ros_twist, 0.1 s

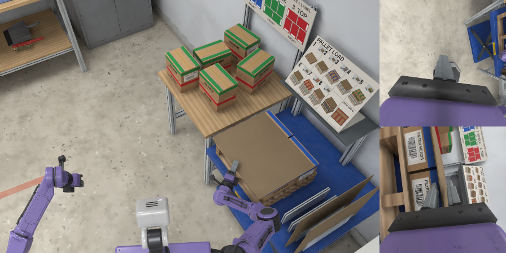R 661 -361 81, 89 -45 0, 0 0 100, 24. L 446 364 353, 34 -18 -92, -6 -98 17, 0. Base. Camera -283 -94 1705, 60 -2 -80, -5 -100 -2

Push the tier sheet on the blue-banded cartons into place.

right_twist: {linear: {x: -0.021, y: 0.038, z: -0.003}, angular: {x: 0.00, y: 0.00, z: 0.00}}
right_gripper: {position: 0.024}
left_twist: {linear: {x: 0.000, y: 0.000, z: 0.000}, angular: {x: 0.00, y: 0.00, z: 0.00}}
left_gripper: {position: 0.000}
cmd_vel: {linear: {x: 0.000, y: 0.000}, angular: {z: 0.00}}
